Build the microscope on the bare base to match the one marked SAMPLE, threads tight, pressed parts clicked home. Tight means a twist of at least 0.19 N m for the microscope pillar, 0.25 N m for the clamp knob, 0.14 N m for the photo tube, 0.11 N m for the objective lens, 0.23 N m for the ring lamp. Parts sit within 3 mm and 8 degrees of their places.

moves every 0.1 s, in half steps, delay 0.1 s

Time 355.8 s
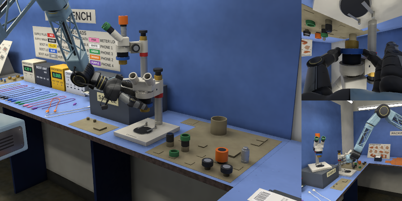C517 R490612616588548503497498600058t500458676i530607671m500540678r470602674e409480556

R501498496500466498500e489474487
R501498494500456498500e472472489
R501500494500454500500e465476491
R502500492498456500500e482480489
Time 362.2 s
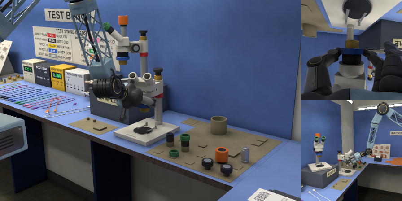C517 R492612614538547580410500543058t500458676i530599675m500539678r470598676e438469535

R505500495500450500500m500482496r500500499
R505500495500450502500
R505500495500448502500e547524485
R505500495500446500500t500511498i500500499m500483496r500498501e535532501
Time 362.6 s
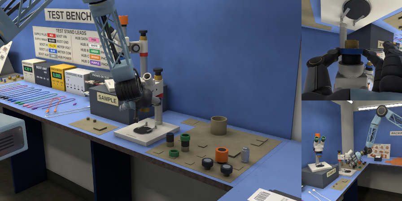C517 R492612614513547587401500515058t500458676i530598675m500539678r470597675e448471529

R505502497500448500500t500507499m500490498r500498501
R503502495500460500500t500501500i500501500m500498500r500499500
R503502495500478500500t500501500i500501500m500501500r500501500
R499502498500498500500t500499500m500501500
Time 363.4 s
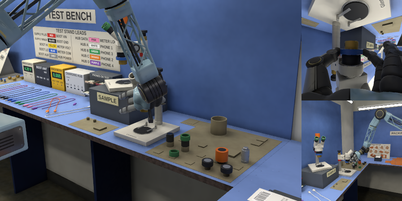C517 R492612614496547588400499496063t500455676i530599675m500541678r470597676e451474529

R492500498500550500500i500516490r500517490
R492500500500550500500t500497500i500516490m500502500r500520487
R493500502500550500500t500500499i500513490r500514490
R495500503500550500500t500501500i500511491r500511491
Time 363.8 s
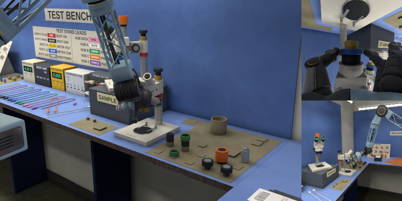C517 R491612614525547584404499529073t500451676i530615665m500546678r470615665e441470534

R495500503500550500500i500505495m500499500r500507494
R493500504499550498500r500505496
R493498504499550498500i500505496
R493500504500548500500
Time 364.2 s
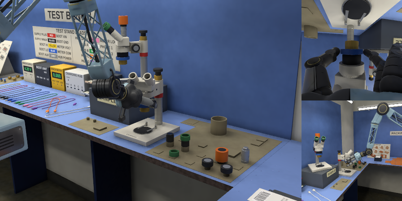C517 R491612614551547572419499558071t500452676i530617663m500546678r470624657e425469542

R495500503500548500500i500505496
R497500503498546500500i500505496
R495500505498544500500
R495498505500544498500e425520535
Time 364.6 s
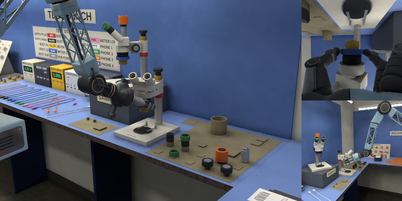C517 R491612614568548555438499578070t500452676i530622659m500546678r470625657e413471548

R497498505500544498500e444520527
R497500505500542500500i500503497
R497500505500542500500e479520517
R496498507500544500500e509520513
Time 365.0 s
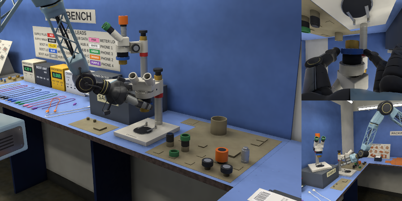C517 R491612614581547534462499593070t500452676i530623659m500546678r470625657e402475554

R499500506500546500500t500501500i500502498m500499500e535522509
R499502504500540502500t500504500m500496500
R499502504500530502500t500505500m500495500
R497500503500516500500t500505500m500495500
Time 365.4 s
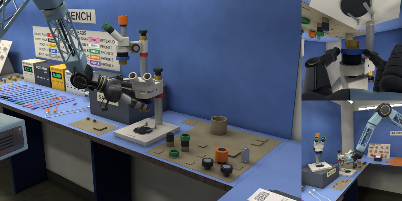C517 R490612615588547507493498600067t500454676i530622660m500544679r470625657e406480556

Rt500505500m500495500
R500498498500502500500t500503500m500494499
Rt500507499i500499501m500488498r500496503
Rt500511498i500495504m500481496r500492507
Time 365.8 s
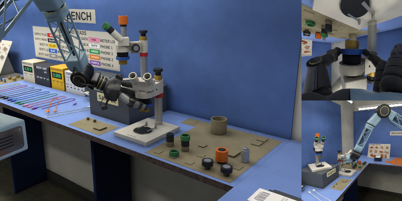C517 R490612615588547503498498600062t500457676i530622660m500542679r470625657e406481557

Ri500492506m500481496r500492507
R500500498500494500500t500512497i500491507m500479495r500492506
R500500498500486500500t500512498i500492506r500492506
R501498496500474500500i500492505r500492505e484482492
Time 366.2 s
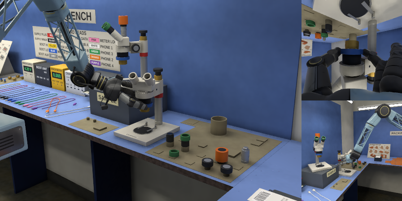C517 R490612615588547504497498600060t500458676i530614665m500541678r470616664e406480557

R501498496500464498500i500495503r500492505e463478493
R501498494499458498500i500496502r500492505e456480495
R501498494498458500500i500494503r500492505e473482493
R502500492500460500500
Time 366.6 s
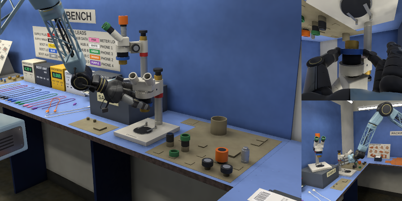C517 R490612615585547523474499597060t500458676i530607670m500540678r470606671e400477555

R502500492500460500500i500493503r500496502
R504500493500460500500i500494503
R503498495500460500500i500494503r500499500
R503500495500458500500r500498501
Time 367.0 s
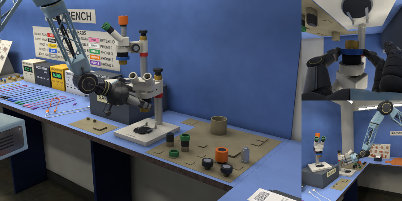C517 R491612614574547548446499584060t500458676i530598675m500540678r470600674e408472550

R503500495500458500500
R503500495500456500500r500497501
R503500495500454500500
R505500495500452500500
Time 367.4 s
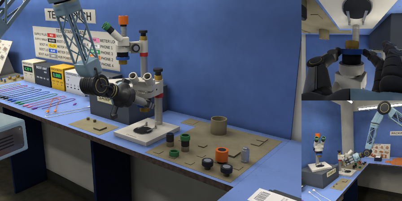C517 R491612614560547564427500568060t500458676i530595676m500540678r470598675e419470546

R505498495500450500500i500499500r500498501e593498451
R505498495500450500500
R505500495500450500500
R505500497500450500500
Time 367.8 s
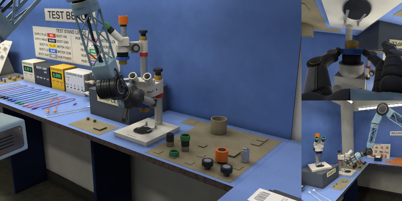C517 R492612614533548582407500537060t500458676i530594676m500540678r470595676e439470535

R505498497500450500500
R507498498502450500500e556522473
R507498498502448500500
R506500500500448500500t500510498m500485497
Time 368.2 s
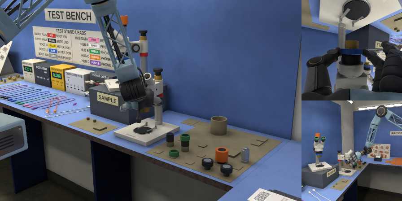C517 R492612614508548588400500509060t500457676i530594676m500540678r470595677e448472530

R507500498500458500500t500504499m500495499
R505500497500472500500t500501500m500501500
R500500498500490500500t500499500m500501500
R498498501502508500500m500502500
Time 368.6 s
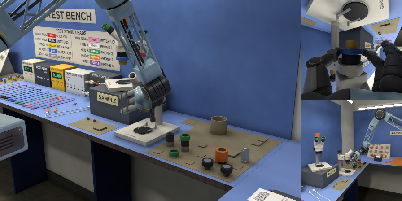C517 R493612614482548586402500479061t500456676i530594676m500540678r470595677e455478528

R493498504502530500500t500499500
R493498504502546500500t500498500m500503500e471470499
R491498502502552500500t500496500m500504500
R494498499500552500500
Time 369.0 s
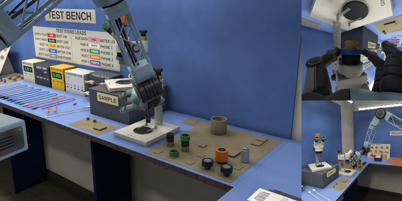C517 R492612614497547588400499496065t500454676i530594676m500542678r470595677e452474528

R494500500500550500500
R493498502500548500500t500500499i500510495r500510495
R495498503500548500500t500501500i500517491r500517491
R497498503500550498500i500517491r500523486
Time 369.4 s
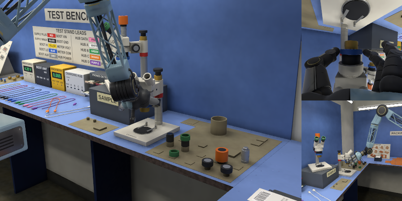C517 R491612613529547583406499533070t500452675i530599674m500545678r470599674e439469534

R495500505500550498500i500516489r500519487
R495500505500550498500i500514489
R495500503500550500500i500511491r500507494
R495500505498548500500r500504496
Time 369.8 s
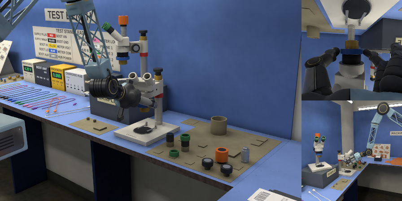C517 R491612614551547572419499559071t500451676i530617663m500545678r470620661e427469541

R497500505498546500500i500504497r500503497
R497500505500546498500r500503497
R497500503500546498500r500505496
R496498507500544500500e436518531
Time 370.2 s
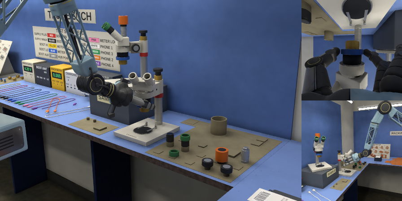C517 R491612614570547553441499580070t500452676i530624657m500545678r470621660e411471549

R496498507500542500500r500503497e466516520
R499500506500542500500e492518515
R499500506498544500500e512522511
R498498508500548500500e531524510
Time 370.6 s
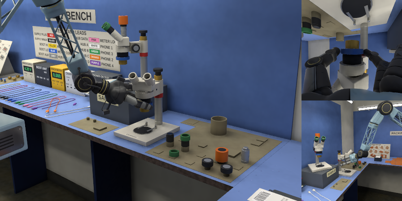C517 R491612615583547531465498594070t500452676i530625657m500545678r470625657e404475553

R499500504500544502500t500503500m500497500e537528509
R500502502500534502500t500505500m500495500
R498500501498518500500t500505500m500495500
R496500499498500500500t500505500m500499500
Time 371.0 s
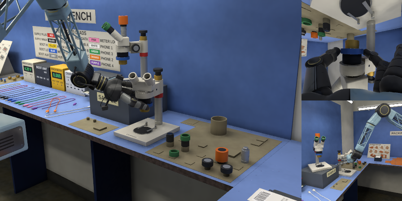C517 R490612615588548507493498600067t500454676i530625657m500544678r470625657e409479555

R501500496500482500500t500501500m500497500
R503498495500464498500t500505499i500496503m500490498r500496504e485474488
R501500494500454498500t500510498i500493506m500483497r500493506e468472490
R498500493500454500500t500511498i500493506m500481496r500493506e465476493
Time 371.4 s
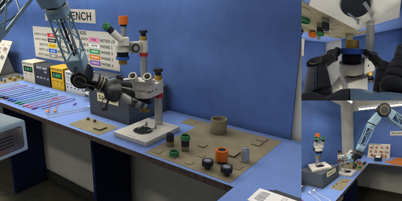C517 R491612615587547515484499599062t500457676i530624658m500542678r470625657e408477554

R500500492500458502500t500513498i500492506m500481496r500492506e486480488
R501500490500460500500i500492506r500492506
R501500490500460500500i500492506r500492506
R502502492500458500500i500492505r500492505
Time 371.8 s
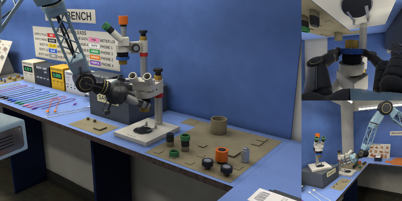C517 R491612615579547540455499589058t500459676i530614665m500540678r470615665e405473552

R502502492500456500500i500492505r500492505
R502500492500456500500t500510498i500492505m500482496r500492505
R502500492500454502500i500492505r500492505
R502500492500452502500i500492504r500493504
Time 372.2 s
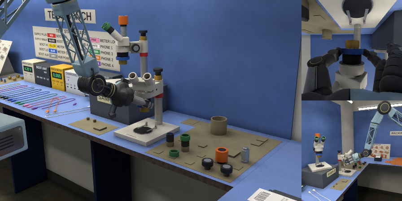C517 R491612614565547560432500573058t500459676i530605671m500540678r470606671e418470546

R504502493500452500500i500495502
R504502493500452500500i500497501e588500452
R504502493500452500500i500497501r500498501e587502448
R504500493500450500500
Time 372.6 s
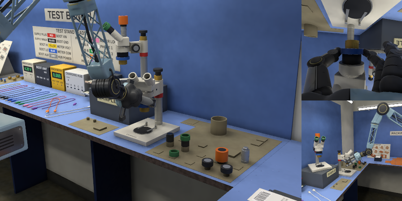C517 R492612614539547579411500545058t500459676i530597675m500540678r470599675e438469535

R504500493500450500500
R506500493500450502500
R506500493500450502500e551520478
R507500496500448500500e536528497
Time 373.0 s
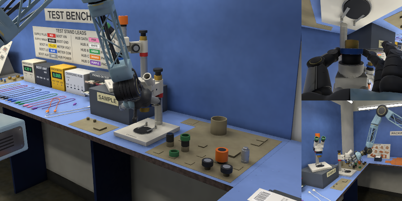C517 R492612614511547587401500513058t500458676i530595676m500539678r470598675e450472528

R505502497498446500500t500509498m500487497r500499500
R505502495498456500500t500503499m500496499r500499500
R504502493500472500500t500501500m500501500r500501500
R500502494500492500500t500499500m500501500r500501500
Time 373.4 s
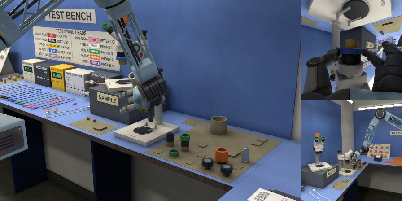C517 R493612614484548586402500481059t500457676i530595676m500539678r470597676e456477528

R499500498500512500500m500502500
R496498501501532502500
R493498502502546500500t500498500m500504500e471470499
R491500502500552500500t500496500i500510495m500505500r500509495
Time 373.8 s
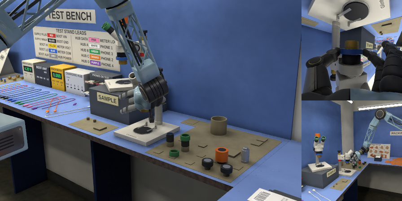C517 R493612614490547588401500489063t500455676i530595676m500541678r470598676e454476528

R492500500500550500500t500495500i500519489m500505500r500515491
R492500500500550500500i500520488m500502500r500515490
R493500502500550500500t500499500i500518487r500513491
R493498502500548500500t500501500i500511492r500513490
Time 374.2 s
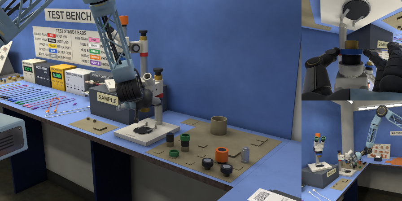C517 R492612613523547585404499527072t500451676i530613666m500546678r470612667e442470533

R495498503500548500500i500508494r500511492
R495500503500548500500i500505496r500507494
R495500505499550498500
R495500505499550498500r500502498
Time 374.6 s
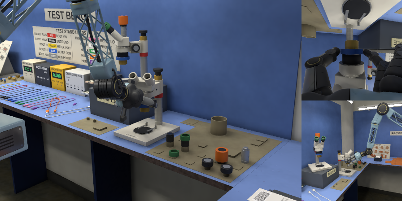C517 R491612614548547574417498556071t500452676i530623658m500546678r470623659e428469541

R495500505500548500500i500501499
R497500503500546500500
R497498503500546500500
R494498507498544500500
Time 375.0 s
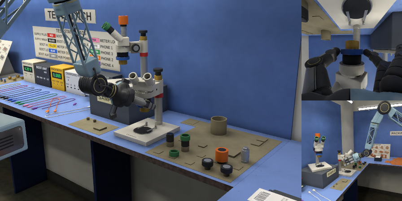C517 R491612614567547558435498576070t500452676i530624657m500546678r470623659e416470547

R494498507500544498500e439520530
R497498505500544498500e468520521
R499500504500544500500e494518515
R500498506500544500500e514520512
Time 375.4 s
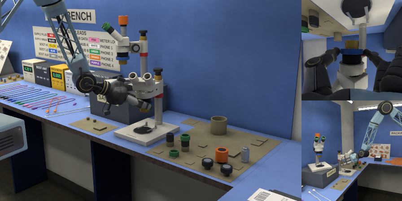C517 R490612614581547536460498592070t500452676i530624657m500546678r470623659e404474552

R498500508500546500500e532526510
R499502506500542502500t500504500m500497500r500502498e537528509
R499502504500534502500t500505500m500495500
R500498502500520500500t500505500m500495500
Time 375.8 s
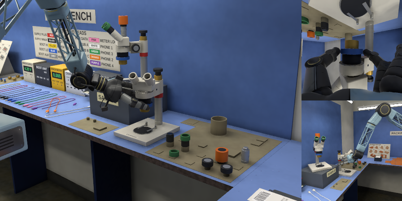C517 R490612615587547511489498599070t500452676i530624657m500545678r470623659e409478554

Rt500505500m500495500
R500500498500502500500t500502500
R500500498t500506499i500496504m500490498r500499500
Rt500510498i500493506m500483497r500496503
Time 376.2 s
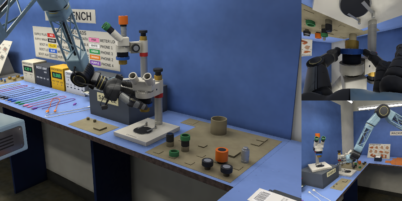C517 R490612615588548503498498600063t500457676i530624657m500542678r470622660e410480556

R500500498500496500500t500511498i500493506m500481496r500493506
R500500498498488500500t500512498i500492506m500480496r500494505
R501500496498476500500t500512498i500492506r500495503
R501500494500462498500i500492506r500496503e481474487
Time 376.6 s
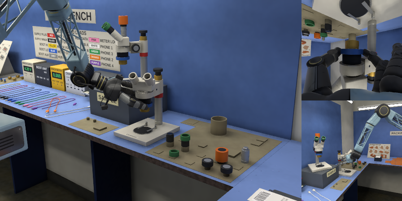C517 R490612615588547506494499600060t500458676i530617663m500541678r470614666e410480555

R501500494500454498500i500492505r500497502e466472489
R500500494500454500500i500492505e465478493
R501500494498458501500i500492505
R502500492498460500500i500492505e523480481
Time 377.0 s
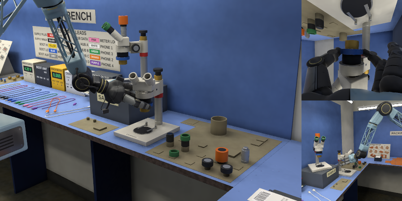C517 R490612615583547530467499594059t500458676i530607670m500540678r470608670e405475553

R504500493500460500500i500492504r500499501e548482475
R504500493500458500500
R504500493500456500500
R503500495500456500500i500496501r500500499
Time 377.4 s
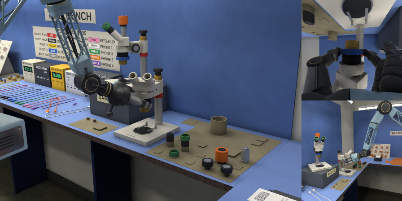C517 R491612614570547554439500579059t500458676i530598675m500541678r470607671e416470547

R503500495500454500500
R503500495500452500500
R505500495500452500500
R505500495500452500500
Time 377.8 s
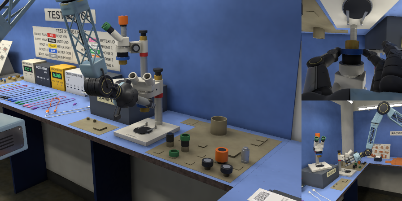C517 R491612614553547571420500560059t500458676i530594676m500541678r470603674e427469541

R505500495500452500500e585504449
R505500497500452500500
R505500497500450500500
R505500497500450500500
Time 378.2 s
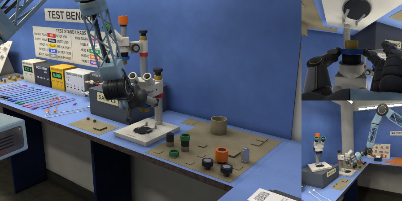C517 R492612614528548583405500532059t500458676i530594676m500540678r470602674e442470532

R507500498500450500500e548524481
R507500498500446500500e536530497
R504500499500448500500t500508499m500488498r500504498
R505500497500460500500t500502500m500497500r500501499
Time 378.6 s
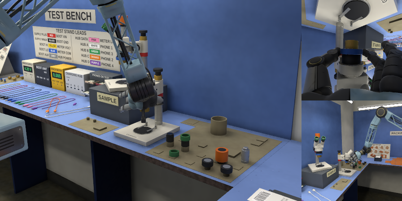C517 R492612614494548588400500493059t500457676i530594676m500539678r470602674e454475528

R503500497500476500500t500501500m500501500r500499500
R498500500500496500500t500499500m500501500r500499501
R497500503502516500500m500502500r500496502
R495498503502536500500t500499500m500502500r500497502
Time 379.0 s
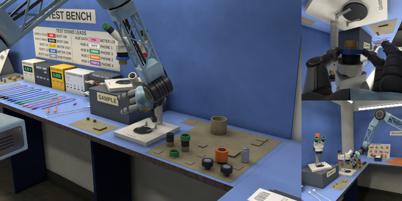C517 R493612613482548586402500480062t500455676i530594676m500540678r470602674e456477527

R493498502502548500500t500497500i500506498m500505500r500503499e471470499
R491498504502552500500t500496500m500505500r500503498
R493498502500552500500r500505497
R493500502500550500500i500501499m500501500r500503498
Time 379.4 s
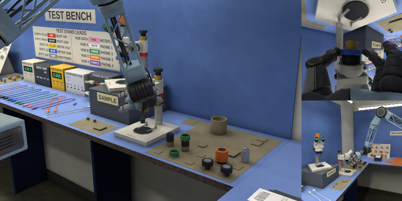C517 R492612614506547588400499508069t500452676i530599674m500544678r470603673e451472528

R493498502500548500500t500501500i500511493r500512492
R495498503500548498500t500501500i500516490r500517488
R497498505500550498500i500519487r500514490
R495500505500550498500i500515490
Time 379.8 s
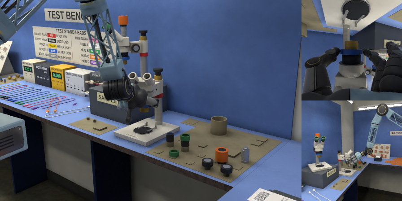C517 R491612613537548580410499543071t500452676i530611667m500546678r470610669e435469537

R495498505500550500500i500509493r500512490
R497498503500550500500i500506496
R497498505500548498500
R494500507499546498500i500502498r500508493
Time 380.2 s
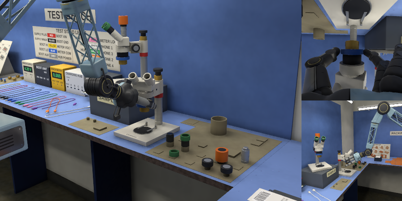C517 R491612613558548566425498567070t500452676i530622659m500545678r470618663e424469543

R497500505499546498500r500505496
R495498505500546500500r500504496
R497498505500544500500r500501499e444518527
R496498507500542500500e475518518
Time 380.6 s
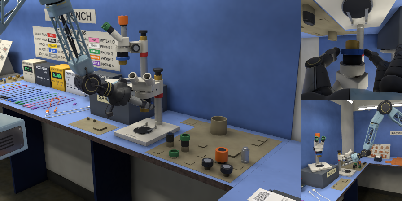C517 R491612614575547546448499586070t500452676i530624657m500545678r470624658e408472551

R499500506498544500500e500520515
R499500506500546500500e520524511
R499500506500548500500t500501500m500499500e525530515
R497502503500542502500t500505500m500495500
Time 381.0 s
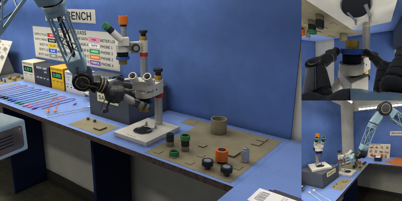C517 R490612615585547523475498597070t500452676i530624657m500545678r470625657e407476553

R497502503498530501500
R498500501500512500500t500505500m500495500
R500500498500494498500t500501500m500499500
R501498494500476498500t500504499i500498502m500493499r500498501
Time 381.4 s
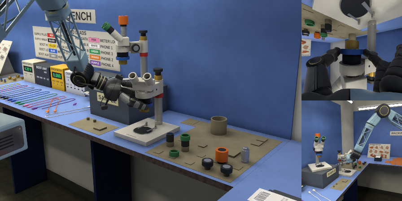C517 R490612616588547504496499600064t500455676i530624657m500543678r470625657e409480556

R502498492498460500500t500508498i500495505m500486497r500495505
R502500492500454500500t500512498i500493506m500481496r500493506e495468480
R502500492500454500500i500492506r500492506e503472478
R500500492500456500500t500512498i500492506m500481496r500492506
